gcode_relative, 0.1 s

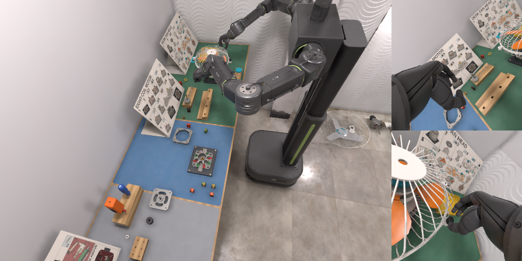R 497 -352 189, 3 -5 -100, 82 -57 6, 22, tips 12 22 104, 20 56 105, 5 56 105, -8 33 55, -18 33 50. L 543 126 310, -3 -14 -99, -97 25 0, 12, tips 14 -22 90, 15 -56 92, 5 -37 62, -8 -34 55, -18 -34 49. Base. Camera 303 985 1127, 20 -54 -82, -97 -22 -9

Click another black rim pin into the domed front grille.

T1 G91 G1 X-6.3 Y-2.0 Z8.0 A0.0 B0.0 C1.3 S25.7
T1 M100 (thumb) 0.1 -1.1 0.0
T1 M100 (index) 0.0 1.5 0.0
T1 M100 (middle) 0.0 1.0 0.0
T2 G91 G1 X0.0 Y0.0 Z0.0 A0.0 B0.0 C0.0 S11.4
